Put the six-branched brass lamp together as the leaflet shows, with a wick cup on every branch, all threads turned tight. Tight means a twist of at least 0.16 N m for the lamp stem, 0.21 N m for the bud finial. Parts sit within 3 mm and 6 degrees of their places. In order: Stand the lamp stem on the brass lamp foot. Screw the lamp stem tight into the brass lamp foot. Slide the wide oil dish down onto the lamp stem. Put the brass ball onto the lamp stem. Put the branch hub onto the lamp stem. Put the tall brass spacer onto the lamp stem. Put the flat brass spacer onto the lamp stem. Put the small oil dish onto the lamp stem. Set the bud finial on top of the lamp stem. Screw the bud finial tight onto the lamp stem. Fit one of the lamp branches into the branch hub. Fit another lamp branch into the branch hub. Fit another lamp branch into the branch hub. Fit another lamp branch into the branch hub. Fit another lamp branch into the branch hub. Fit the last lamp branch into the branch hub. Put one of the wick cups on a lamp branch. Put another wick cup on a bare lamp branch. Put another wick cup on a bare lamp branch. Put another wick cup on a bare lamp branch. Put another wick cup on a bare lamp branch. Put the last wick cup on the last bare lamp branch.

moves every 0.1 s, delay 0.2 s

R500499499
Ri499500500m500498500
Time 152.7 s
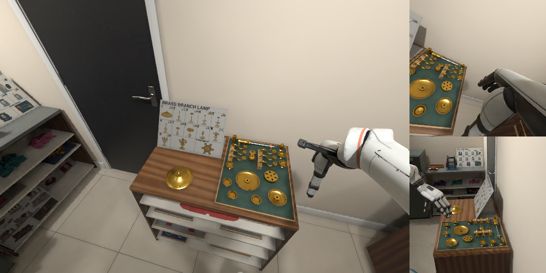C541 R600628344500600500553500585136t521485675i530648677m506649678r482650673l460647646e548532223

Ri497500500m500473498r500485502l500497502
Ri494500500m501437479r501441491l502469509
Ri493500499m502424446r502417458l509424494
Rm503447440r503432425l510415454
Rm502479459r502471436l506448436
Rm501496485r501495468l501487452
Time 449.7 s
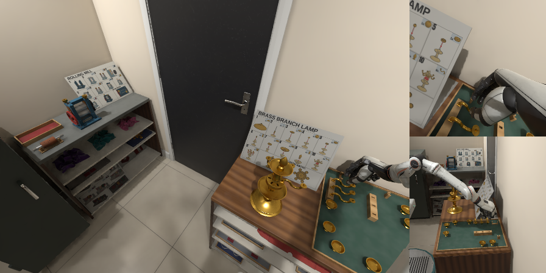C541 R677677375484598513553497585017t521547677i534586678m509586678r486557594l470556584e605566277

hold
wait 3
R499506499
R500513499
R500516499
R501513499
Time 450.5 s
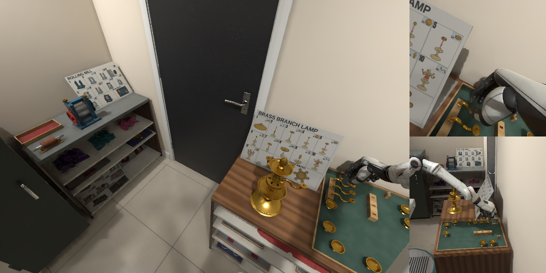C541 R677679376485598513553497585017t521547677i534586678m509586678r486557594l470556584e605566277

R500512499
R499511499
R499509499
R499509499
R500508500
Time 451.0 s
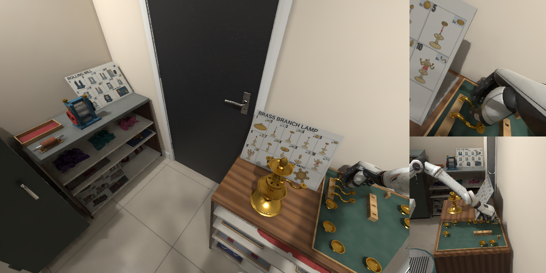C541 R677686375484598513553497585017t521547677i534586678m509586678r486557594l470556584e607570279

R500505500
R499502499
hold
hold
hold
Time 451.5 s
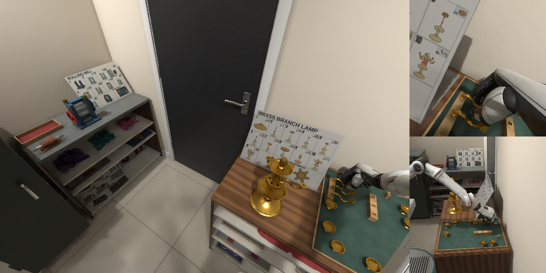C541 R677690375485598513553497585017t521547677i534586678m509586678r486557594l470556584e608572280

Rt500505500i500495500m500495500
hold
Rt500505500i500494500m500495500
Rt500505500i500494500m500495500
Rt500505500i500494500m500495500
R499500500t500503499i500498499m500499499
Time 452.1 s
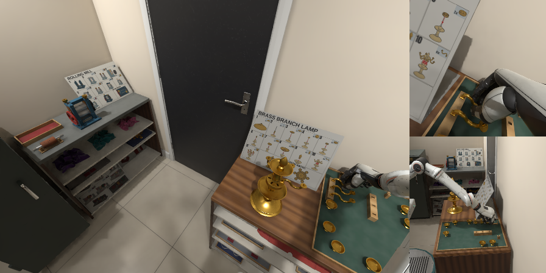C541 R677690375485598513553497585007t521552677i534580678m509580678r486557594l470556584e608572280

Rt501510496i499495497m500497497r500501497l500500498
R499500499t502517493i498493496m499494496r500500496l500500496
Rt502518494i498491497m499492497r500500496l501501496
Rr500500496l501501496
Rt502516495r500501496l501501497
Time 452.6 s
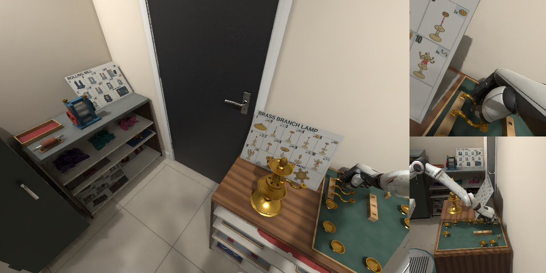C541 R677690375485598513553497585003t522554676i534579678m509579677r486557590l469556581e608572280

Rr500501496l501501497
Rr500501496l500501497
R499496500
R499491500r500501496l500501497
R500487499
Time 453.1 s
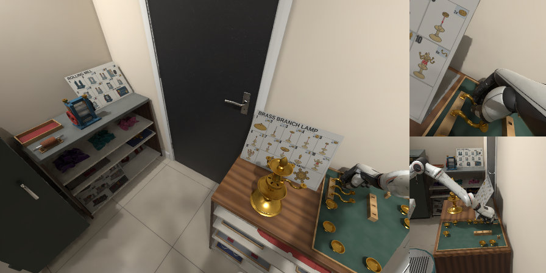C541 R677690375485598513553497585003t521554676i534579678m509579678r486558584l470558576e608572280

R500485499r500501497l500501497
R500483499
R499482499501501501500r499502499
R500477496501503503500
R500471491501505505500
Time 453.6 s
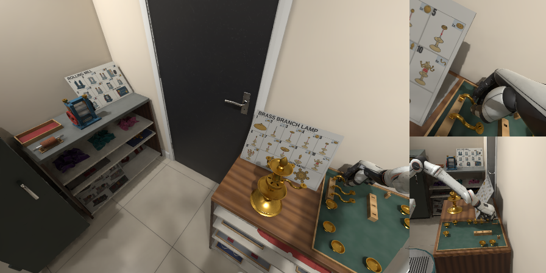C541 R677683375485598514553496585003t521554676i534578678m509579678r486559580l469559572e607569279

R497467482501508509500
R490467470499512514500
R482473462497515518500
R473481460495517521500
R467487462492518523500
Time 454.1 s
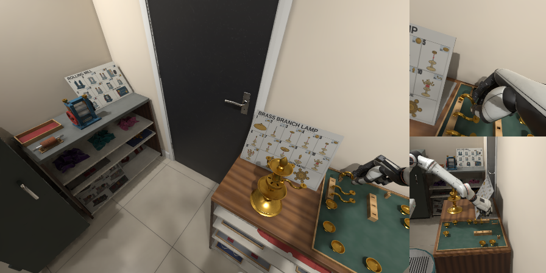C541 R674667366471594518566506575003t521554676i534578678m509579678r486560580l469559572e603560272

R462489466490518524500
R459490469488519524500
R457490471485520523500
R456490475483521521500
R453491477480522519500
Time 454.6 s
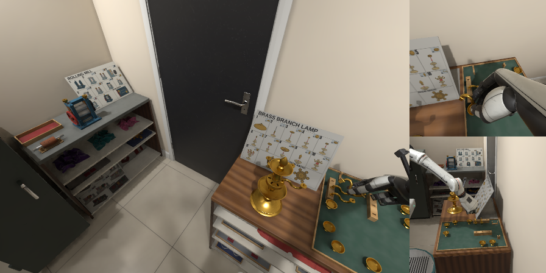C541 R653660347442578522578546543003t521554676i534579678m509579678r486560580l469559572e594548262

R452491480479521516500
R451489481477522513500
R448488483475521509500
R447487486474520504500
R446487489475519499500
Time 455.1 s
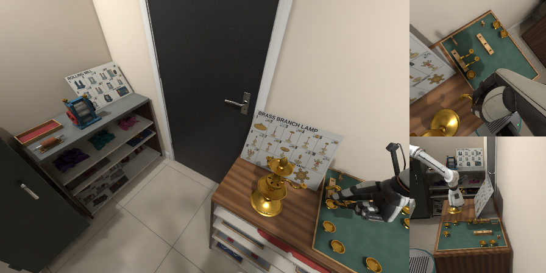C541 R627655336431568526567573486003t521554676i534579678m509579678r486560580l469559572e581540257

R445486491476517495500
R444486493478515490500
R442486496480513486500
R443486499484509483500
R444488501487506482500
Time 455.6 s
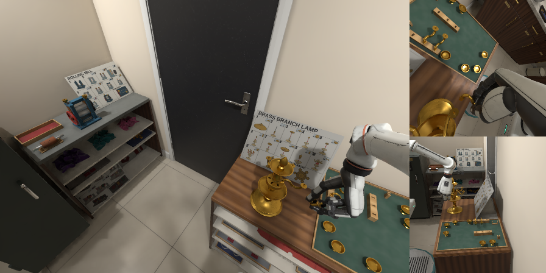C541 R599648330449584517559549435003t521554676i534579678m509579678r486560580l469559572e565535254

R443489504490505480500
R444490507494503480500
R446492510498501480500
R450495514500500482500
R459500518501501485500
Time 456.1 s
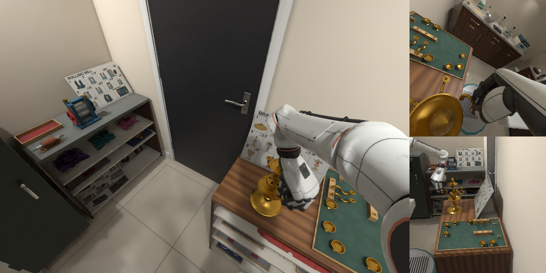C541 R571642331488599506561512422003t521554676i534579678m509579678r486560580l469559572e553534255

R472507520501502488500
R482512519501503491500
R493513514500503494500
R500511508500503497500
R501506503
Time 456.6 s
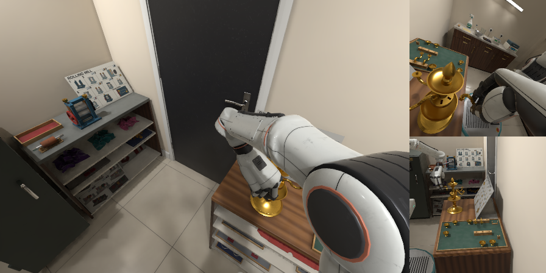C541 R556645341515599506559496420003t521554676i534579678m509579678r486560580l469559572e544539268

R501501501501500500500
hold
hold
hold
hold
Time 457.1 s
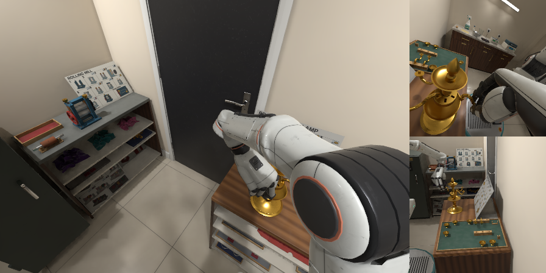C541 R556647343517598506558495418003t521554676i534579678m509579678r486560580l469559572e543542273

hold
R501499498
hold
R501499499
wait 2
R505500503
R510500507499501500500
R512500509
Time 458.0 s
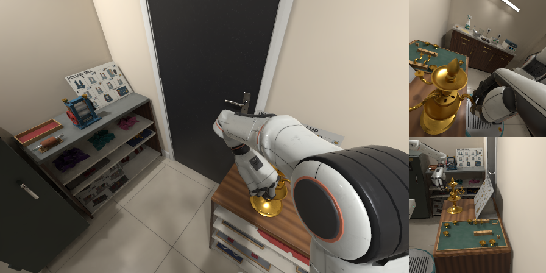C541 R556647343517598506558495418003t521554676i534579678m509579678r486560580l469559572e543542272

R511501507499501501500i497491496m500492496r500501499
R507501504
R504501501
R502501499
R501501498
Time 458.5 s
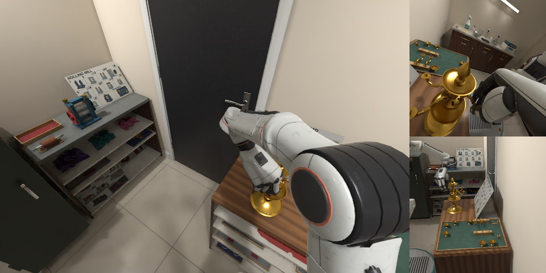C541 R561648347516599504556494418003t521554676i533579678m509578678r486561580l469559572e544544276

R501501497
R502501498
R502501498
R501501499
R500501500
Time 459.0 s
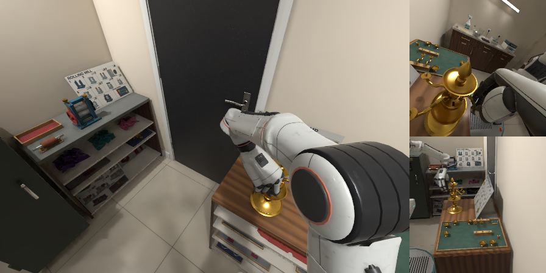C541 R562649347516599504556494418003t521554676i533578678m509578678r486561579l469559572e544544277

R499501501
R500501500
R501502498
hold
hold
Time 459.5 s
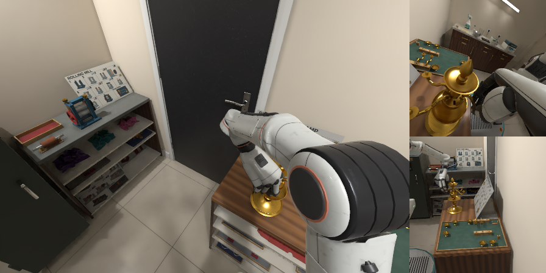C541 R562651347516599504556494418003t521554676i533579678m509578677r486561579l469559572e544544277

hold
R500501499
R500503499
R500503499
R501502498t501512496i499494498m499495497
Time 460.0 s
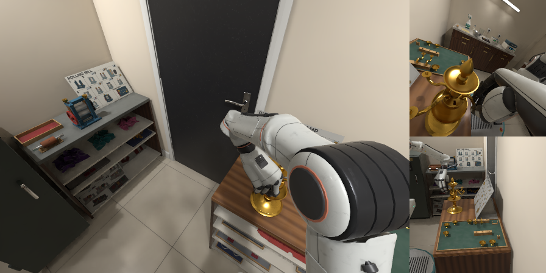C541 R562651347516599504557494418003t521554676i533579678m509578678r486561579l469559572e544544278

R501501498t500504499i500498499m500498499
R500500499t500499500i500501500m500501500
R500500499t500499500i500501500m500501500
Rt500498500i500502500m500502500
Rt500498500i500502500m500502500
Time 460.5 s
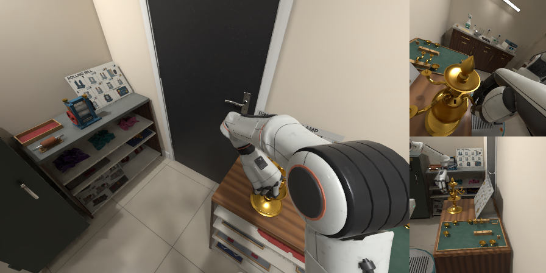C541 R562653347516599504557494418005t521553677i533580678m509579678r486561579l469559572e544545278

Rt500495500i500506500m500506500r500499502l500499502
Rt500493500i500507500m500507500
Rr500497508l501497507
Rr500498506l501498504
R500494499l501498507
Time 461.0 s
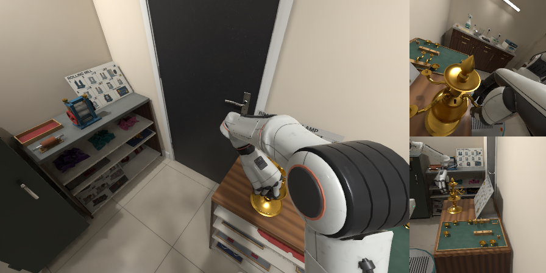C541 R562653347516599504557494418017t521547677i533586678m509586678r486560581l468559573e544545278

R500486499r500500503l501499506
R503478495500499500500
R506472489500497500500r500500503
R516476480500493500500t501502500r500499504l500500501
R529486471500488499500t501506498i500498499m499498499r500499502l501500500
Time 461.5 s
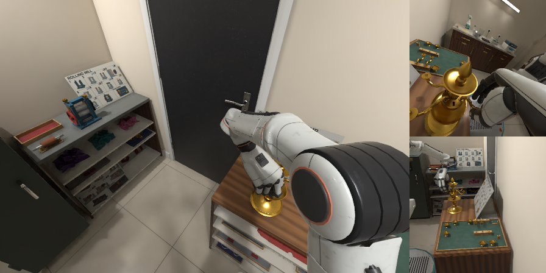C541 R562648346516599505557494418023t521544677i533588678m509588678r486558589l470555583e545543275

R540497469500485499500t500502500i500499500m500498500r500500503l501500501
R546503474500482500500t500503499r500500501l501500500
R549506480500480499500t501508498i500497499m500497499r500501497l500501497
R551506484501479499500t500500501i500499500m500499500r500500501l500500501
R552507489501477499500t500499500m500499500r500500501l500500501
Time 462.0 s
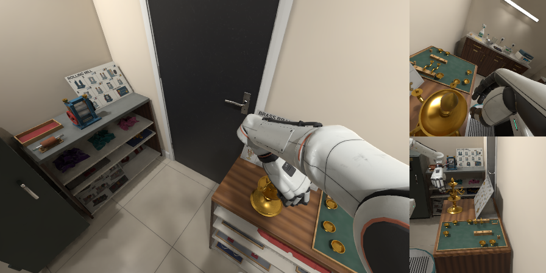C541 R579642334514599509575496434018t521548676i533587678m509586678r486557593l470555584e550534255

R552507494501476499500t500503499i500498500m500497499r500500498l500500499
R553507498501475498500t500499500i500501500m500501500r500500501l501500500
R553507501501474498500t499497502i500500501
R553507505501473499500t499495502l500500502
R553506510502474499500
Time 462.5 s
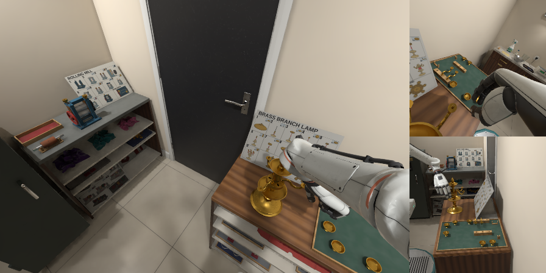C541 R606647330508599515596497473011t522552675i533585677m509584677r486557591l470556583e553531238

R550506514502474498500m500500501
R546506517502475498500
R542504519502478499500
R532502516503484499500
R526500514503487498500
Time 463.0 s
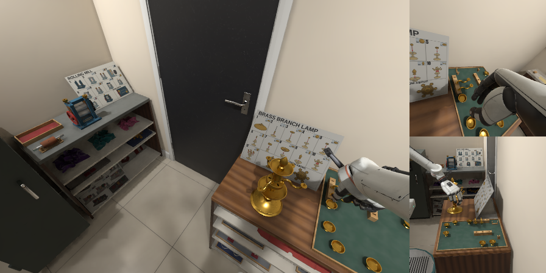C541 R633651337498598517597498524017t521547677i533586678m509586678r486557594l469555585e558532241

R521500513502489498500
R518500512501491498500
R516501511501492499500
R515502511502493499500
R515503511502493500500
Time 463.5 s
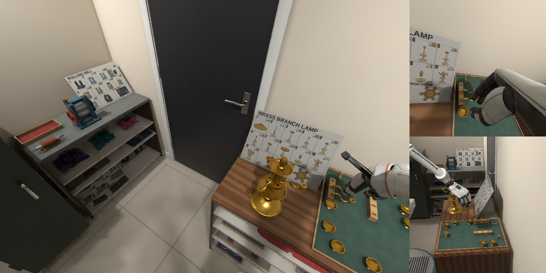C541 R646653345494598517588497548017t521547677i533586678m509586678r486557594l469555585e567534249

R514504513501492500500
R514506515501492500500
R514509516501491500500
R515512517501489500500
R517516519501489500500
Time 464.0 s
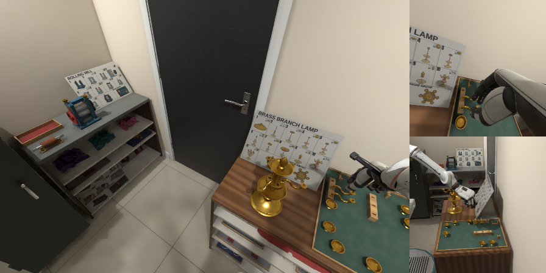C541 R653655352491598517579497561017t521547677i533586678m509586678r486557594l469555585e575538256

R521523519501487500500
R523528518501486500500
R523528514502488500500
R520525509502491500500
R516519505502494500500
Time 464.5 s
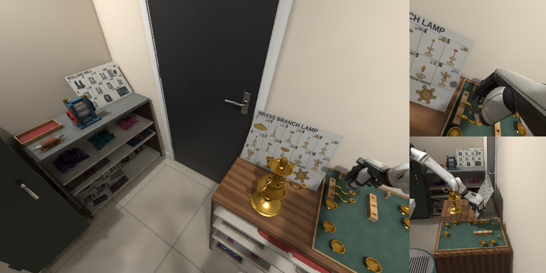C541 R663666362487598514562498578017t521547677i533586678m509586678r486557594l469555585e591549267

R512514503502496500500
R506507501
R502503500501500500500
hold
hold
